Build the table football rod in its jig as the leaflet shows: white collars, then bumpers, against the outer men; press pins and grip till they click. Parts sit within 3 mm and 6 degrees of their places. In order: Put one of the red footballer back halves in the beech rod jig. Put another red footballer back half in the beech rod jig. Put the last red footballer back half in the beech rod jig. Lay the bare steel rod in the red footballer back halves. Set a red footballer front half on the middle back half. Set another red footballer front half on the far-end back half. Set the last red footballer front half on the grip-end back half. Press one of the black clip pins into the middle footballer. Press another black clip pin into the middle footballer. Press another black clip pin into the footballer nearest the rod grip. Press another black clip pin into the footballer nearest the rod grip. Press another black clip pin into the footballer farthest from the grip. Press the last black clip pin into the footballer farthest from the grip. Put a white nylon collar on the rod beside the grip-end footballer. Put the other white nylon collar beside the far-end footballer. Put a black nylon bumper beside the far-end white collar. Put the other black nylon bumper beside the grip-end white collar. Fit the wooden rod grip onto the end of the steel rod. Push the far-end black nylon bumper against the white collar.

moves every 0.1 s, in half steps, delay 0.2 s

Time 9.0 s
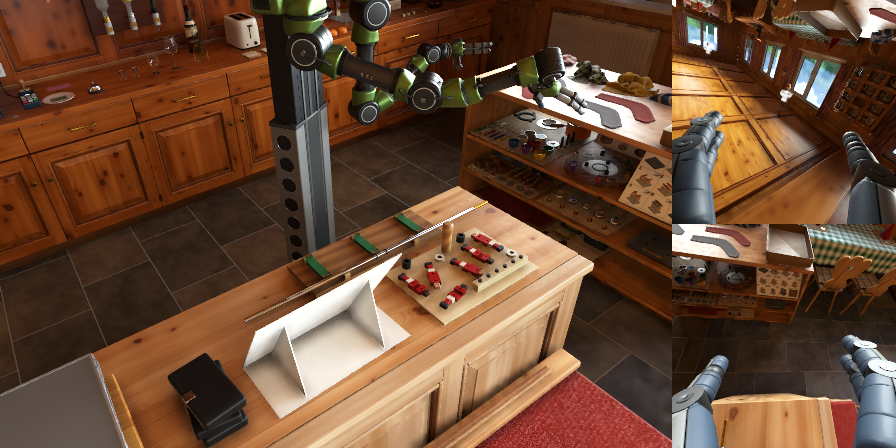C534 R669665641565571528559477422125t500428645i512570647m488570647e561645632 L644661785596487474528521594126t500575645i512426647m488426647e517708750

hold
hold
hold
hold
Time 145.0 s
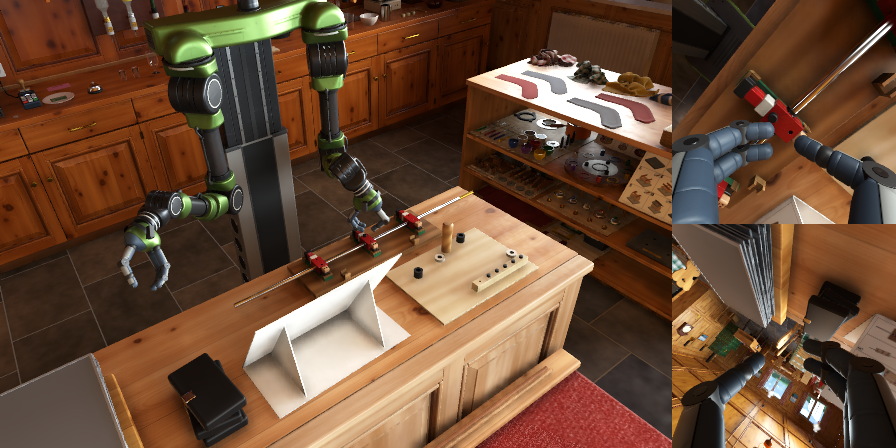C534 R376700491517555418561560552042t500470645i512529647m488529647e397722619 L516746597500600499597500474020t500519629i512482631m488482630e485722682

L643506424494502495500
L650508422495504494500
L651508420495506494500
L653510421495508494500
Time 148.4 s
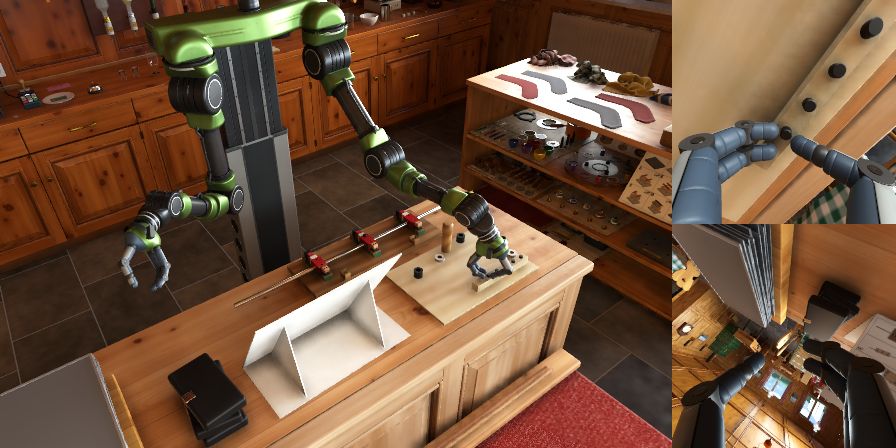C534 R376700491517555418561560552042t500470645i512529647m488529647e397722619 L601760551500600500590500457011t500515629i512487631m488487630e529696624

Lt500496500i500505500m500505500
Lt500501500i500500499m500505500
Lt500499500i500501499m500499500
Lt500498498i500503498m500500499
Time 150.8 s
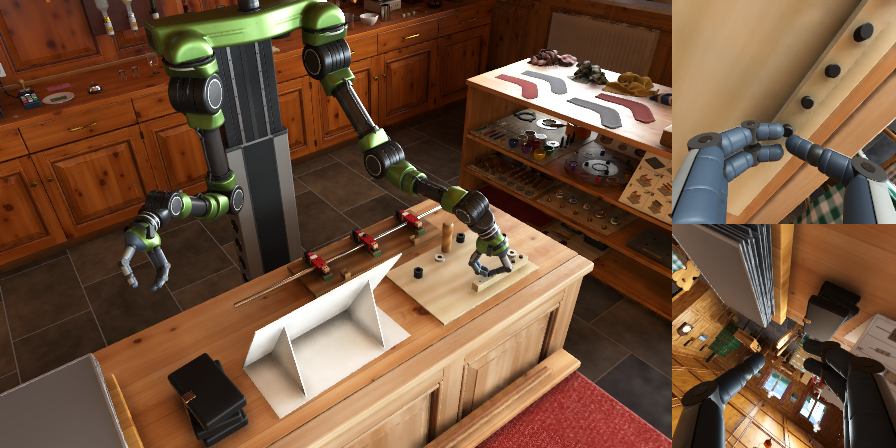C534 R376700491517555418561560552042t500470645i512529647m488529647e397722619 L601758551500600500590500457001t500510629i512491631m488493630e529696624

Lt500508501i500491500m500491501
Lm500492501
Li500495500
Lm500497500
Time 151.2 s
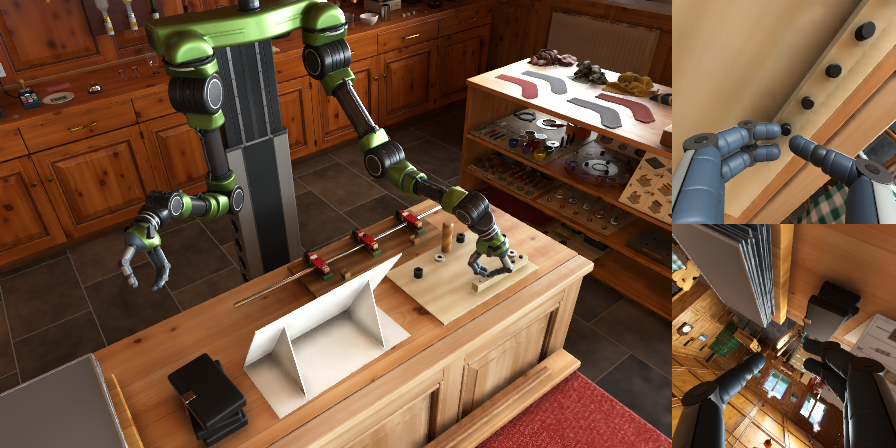C534 R376700491517555418561560552042t500470645i512529647m488529647e397722619 L601758551500600500590500457010t500515629i512487631m488489630e529696624

hold
Lm500499500
hold
L499496502
L499494502
L499492502
hold
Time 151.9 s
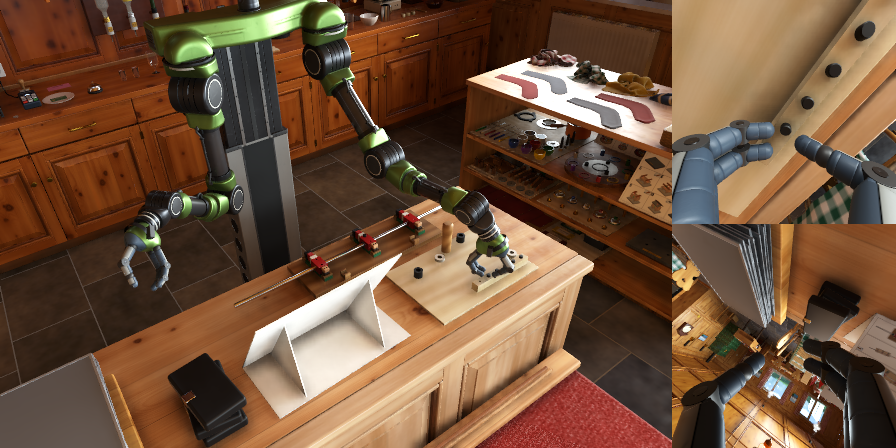C534 R376700491517555418561560552042t500470645i512529647m488529647e397722619 L601758551500600500590500457020t500519630i512482631m488482630e529696624

hold
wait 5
L499502504
L501508506
L501512506
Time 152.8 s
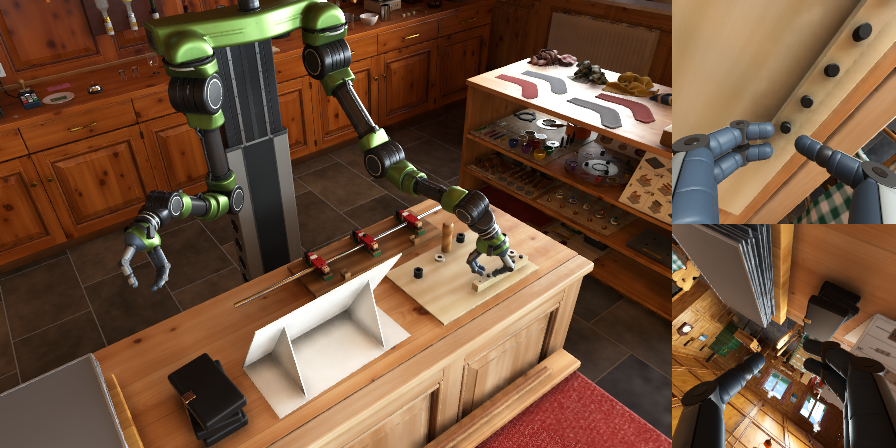C534 R376700491517555418561560552042t500470645i512529647m488529647e397722619 L601758551500600500590500457020t500519630i512482631m488482630e529696624

L500512503
L500508503
Lt500495500i500505500m500504500
L499502502m500505500
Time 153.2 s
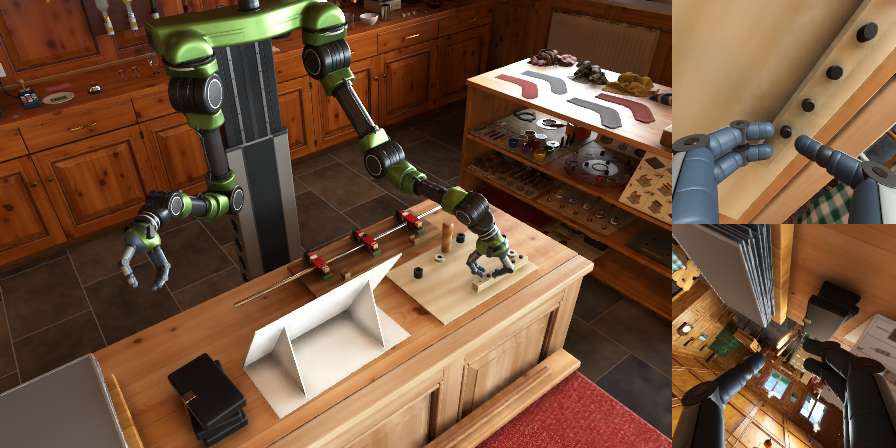C534 R376700491517555418561560552042t500470645i512529647m488529647e397722619 L601759551500600500590500457020t500519630i512482631m488482630e529696624

Lt500495500i500505500m500505500
Lt500494500i500505500m500505500
Lt500495500i500505500m500505500
Lt500494500i500505500m500505500
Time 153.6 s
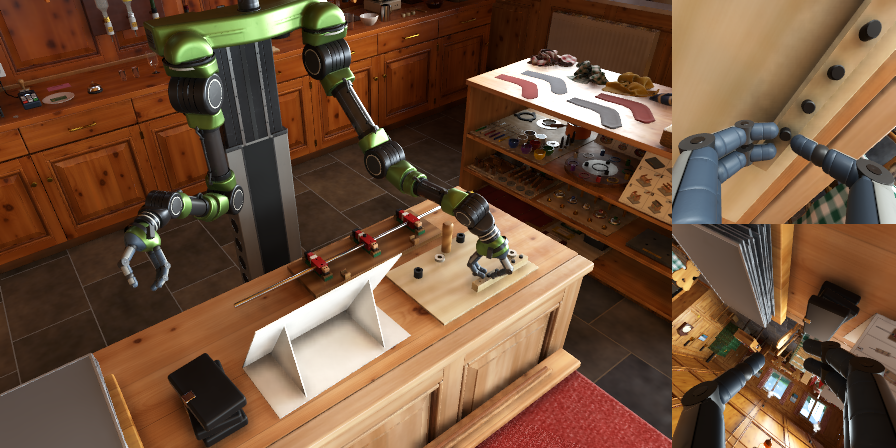C534 R376700491517555418561560552042t500470645i512529647m488529647e397722619 L601760551500600500590500457011t500514630i512487631m488486631e529696624

Lt500500499i500501499m500505500
Lt500501499m500505500
Lt500497498i500503498m500500499
Lt500495498m500499499
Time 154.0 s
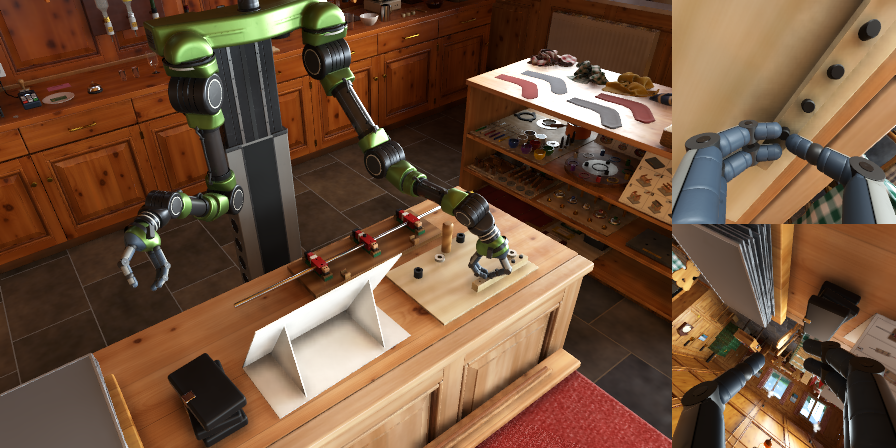C534 R376700491517555418561560552042t500470645i512529647m488529647e397722619 L601760551500600500590500457003t500510630i512489632m488492631e529696624

hold
L499494502t500497499
L499490502
L499484502i500504498
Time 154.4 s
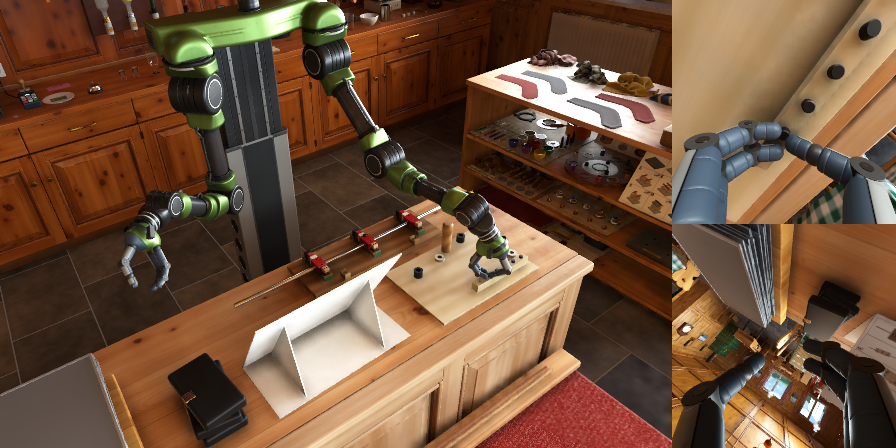C534 R376700491517555418561560552042t500470645i512529647m488529647e397722619 L601760551500600500590500457002t500510629i512489631m488493630e529696624

L498484503
L499486504
L500488503
hold
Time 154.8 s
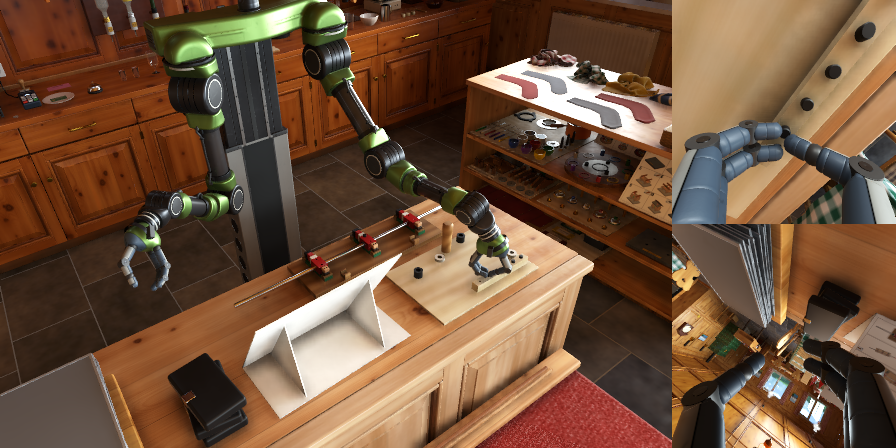C534 R376700491517555418561560552042t500470645i512529647m488529647e397722619 L601758551500600500590500457001t500509629i512489631m488493630e529696624

L499494502
hold
hold
hold
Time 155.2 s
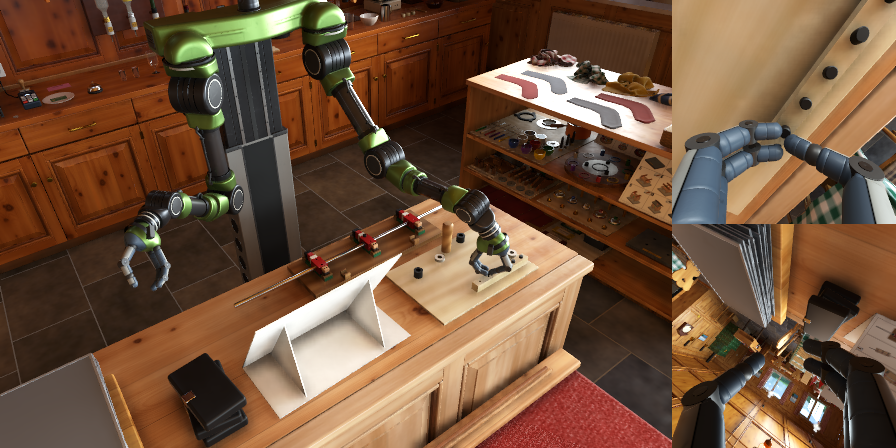C534 R376700491517555418561560552042t500470645i512529647m488529647e397722619 L601757551500600500590500457001t500509629i512489631m488493630e529696624

hold
hold
L499492502
L499484502
L499474502
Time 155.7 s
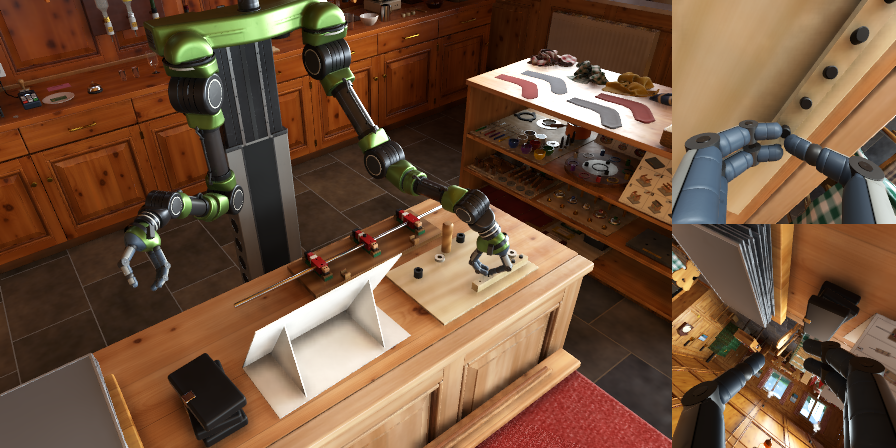C534 R376700491517555418561560552042t500470645i512529647m488529647e397722619 L601757551500600500590500457001t500509629i512489631m488493630e529697624

L495466504
L480464510498498499500
L459466519495496496500
L425470537495492494500
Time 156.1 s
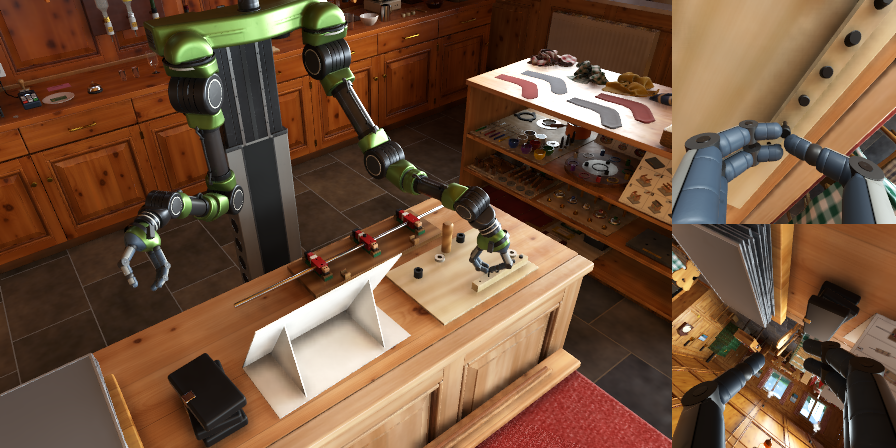C534 R376700491517555418561560552042t500470645i512529647m488529647e397722619 L601754551500600500590500457001t500509629i512489631m488493630e529697625

L395472551493490492500
L368474564495488494500
L354476573495488496500
L346476577497486500500
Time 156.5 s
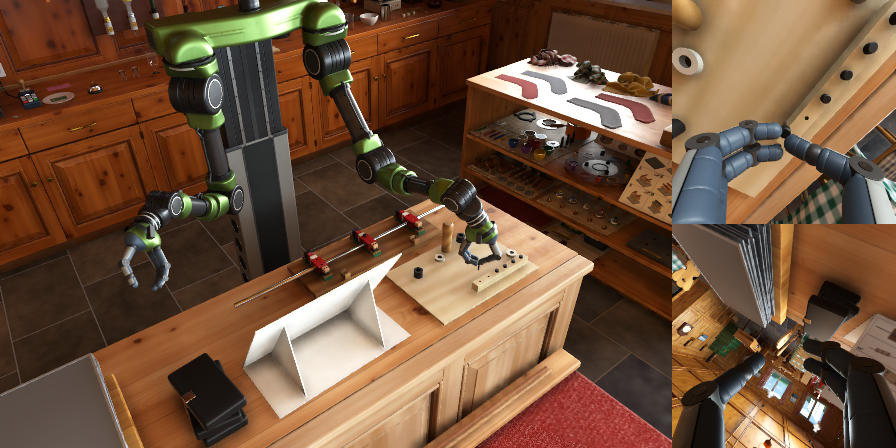C534 R376700491517555418561560552042t500470645i512529647m488529647e397722619 L592749555503600497592496460001t500509629i512489631m488493630e520705631

L343478578500486503500
L343480578502488504500
L343482578502488504500
L343484581504490505500
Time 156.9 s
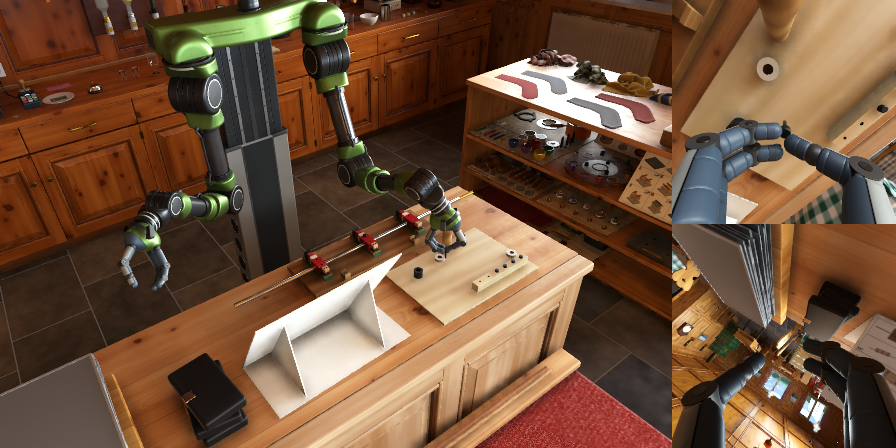C534 R376700491517555418561560552042t500470645i512529647m488529647e397722619 L568745567505600495594494467001t500509629i512489631m488493630e505716645

L345484579504492505500
L350488578505494506500
L359490573505496506500
L378492564505498506500
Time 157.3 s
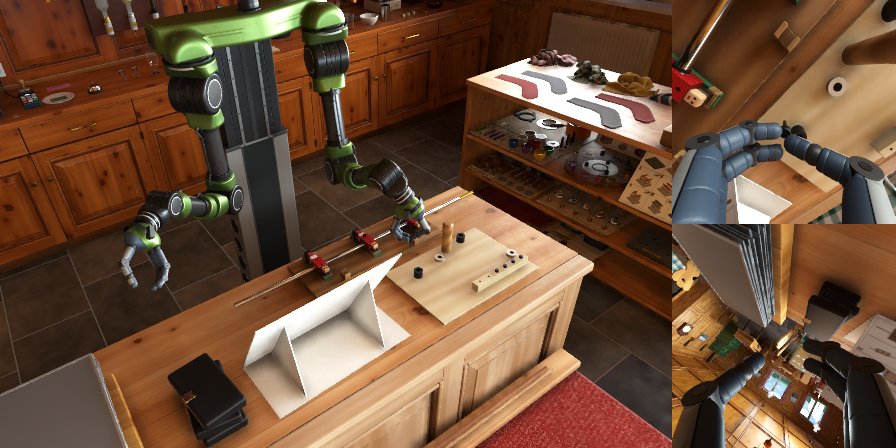C534 R376700491517555418561560552042t500470645i512529647m488529647e397722619 L543742579504600496596495472001t500509629i512489631m488493630e493721659

L399496552
L427502538505500504500
L452508524
L474508515
